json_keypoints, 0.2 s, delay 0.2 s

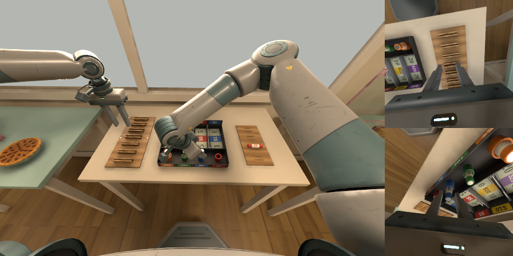R 459 -36 76, 27 -42 -87, 84 54 0, 38. L 555 326 168, 0 0 -100, 1 100 0, 44. Base. Head 0 47. Camera 136 2 584, 68 0 -73, 0 -100 0
{"right": {"points": [426.5, 14.6, 180.4, 434.5, -51.2, 76.2, 483.2, -19.8, 76.2]}, "left": {"points": [554.8, 326.4, 287.7, 555.5, 357.9, 167.5, 554.6, 293.8, 167.8]}, "base": [0.0, 0.0, 0.000], "head": [0.002, 0.814]}

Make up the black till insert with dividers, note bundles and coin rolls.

{"right": {"points": [426.4, 10.8, 207.4, 433.5, -52.7, 101.8, 482.3, -21.5, 102.2]}, "left": {"points": [554.7, 326.3, 287.8, 555.4, 358.0, 167.7, 554.5, 293.8, 167.9]}, "base": [0.1, -0.1, 0.000]}
